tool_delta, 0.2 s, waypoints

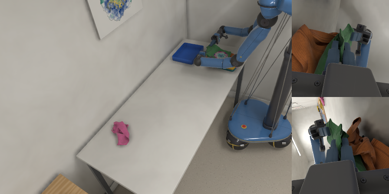R 433 1167 1854, -65 28 -71, 16 96 23, 8. L 353 1169 1742, 41 27 87, 15 -96 23, 9. Base. Camera 2086, -11 68 73, 99 16 0

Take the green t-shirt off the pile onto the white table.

R500500500500500500512 L500500500500500500491 B499500500
